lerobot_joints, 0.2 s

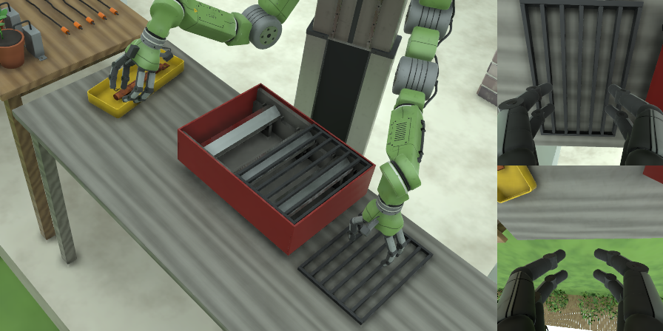R joints 36 -17 40 99 144 111 44, 451 -471 231, 41 -31 -86, 47 88 -9, 42, tips 19 -29 146, 18 29 146, -18 29 146, -18 -28 146. L joints 7 -5 53 41 147 106 -155, 523 253 72, 2 0 -100, -41 -91 -1, 83, tips 18 50 146, 18 -50 147, -18 -49 147, -18 50 147. Torso joints 810. Base. Camera 1490 209 1263, -66 -20 -73, -37 92 8
{"right_j1.pos": 36.5, "right_j2.pos": -16.5, "right_j3.pos": 39.9, "right_j4.pos": 98.9, "right_j5.pos": 143.9, "right_j6.pos": 111.0, "right_j7.pos": 44.1, "right_grip.pos": 33, "right_thumb_x.pos": 18.5, "right_thumb_y.pos": -28.9, "right_thumb_z.pos": 146.3, "right_index_x.pos": 18.4, "right_index_y.pos": 29.1, "right_index_z.pos": 146.5, "right_middle_x.pos": -18.4, "right_middle_y.pos": 28.6, "right_middle_z.pos": 146.3, "right_ring_x.pos": -18.4, "right_ring_y.pos": -28.5, "right_ring_z.pos": 146.4, "left_j1.pos": 7.4, "left_j2.pos": -5.1, "left_j3.pos": 53.3, "left_j4.pos": 41.1, "left_j5.pos": 146.6, "left_j6.pos": 106.5, "left_j7.pos": -155.2, "left_grip.pos": 66, "left_thumb_x.pos": 18.5, "left_thumb_y.pos": 49.6, "left_thumb_z.pos": 146.3, "left_index_x.pos": 18.4, "left_index_y.pos": -49.5, "left_index_z.pos": 146.8, "left_middle_x.pos": -18.4, "left_middle_y.pos": -49.3, "left_middle_z.pos": 146.5, "left_ring_x.pos": -18.4, "left_ring_y.pos": 49.8, "left_ring_z.pos": 146.9, "t1.pos": 810.4, "forward.pos": 0.0, "left.pos": 0.0, "turn_left.pos": 0.0}

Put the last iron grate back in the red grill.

{"right_j1.pos": 36.5, "right_j2.pos": -16.6, "right_j3.pos": 39.9, "right_j4.pos": 99.0, "right_j5.pos": 144.0, "right_j6.pos": 111.0, "right_j7.pos": 44.0, "right_grip.pos": 34, "right_thumb_x.pos": 18.5, "right_thumb_y.pos": -29.1, "right_thumb_z.pos": 146.3, "right_index_x.pos": 18.4, "right_index_y.pos": 29.9, "right_index_z.pos": 146.3, "right_middle_x.pos": -18.4, "right_middle_y.pos": 29.5, "right_middle_z.pos": 145.9, "right_ring_x.pos": -18.4, "right_ring_y.pos": -29.3, "right_ring_z.pos": 146.3, "left_j1.pos": 7.5, "left_j2.pos": -1.4, "left_j3.pos": 48.8, "left_j4.pos": 38.3, "left_j5.pos": 147.9, "left_j6.pos": 103.4, "left_j7.pos": -154.0, "left_grip.pos": 66, "left_thumb_x.pos": 18.5, "left_thumb_y.pos": 50.2, "left_thumb_z.pos": 146.2, "left_index_x.pos": 18.4, "left_index_y.pos": -49.9, "left_index_z.pos": 146.7, "left_middle_x.pos": -18.4, "left_middle_y.pos": -49.6, "left_middle_z.pos": 146.5, "left_ring_x.pos": -18.4, "left_ring_y.pos": 49.5, "left_ring_z.pos": 146.9, "t1.pos": 810.5, "forward.pos": 0.0, "left.pos": 0.0, "turn_left.pos": 0.0}
